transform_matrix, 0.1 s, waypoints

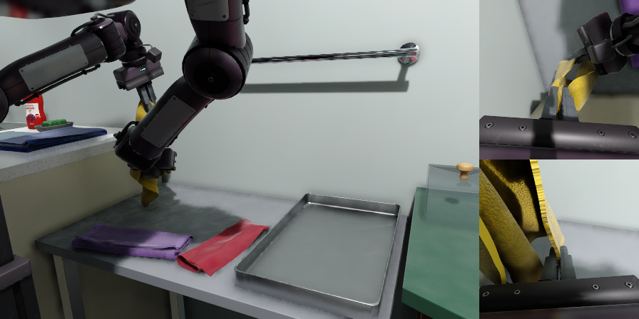R 499 184 844, 82 27 -50, 31 -95 0, 3. L 485 200 1016, 34 0 -94, -89 32 -33, 5. Base. Camera -257 -432 1104, 86 44 -25, 44 -90 -4
right matrix: 0.476 0.313 0.822 0.499 0.157 -0.950 0.271 0.184 0.865 0.000 -0.501 0.844; gripper: 0.003
left matrix: -0.303 -0.889 0.342 0.485 -0.947 0.321 -0.003 0.200 -0.107 -0.325 -0.940 1.016; gripper: 0.005
base: 0.000 0.000 0.000

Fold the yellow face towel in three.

right matrix: 0.476 0.309 0.823 0.498 0.157 -0.951 0.267 0.184 0.866 0.002 -0.501 0.844; gripper: 0.004
left matrix: -0.301 -0.890 0.343 0.485 -0.948 0.320 -0.003 0.199 -0.107 -0.326 -0.939 1.016
base: 0.000 0.000 -0.001
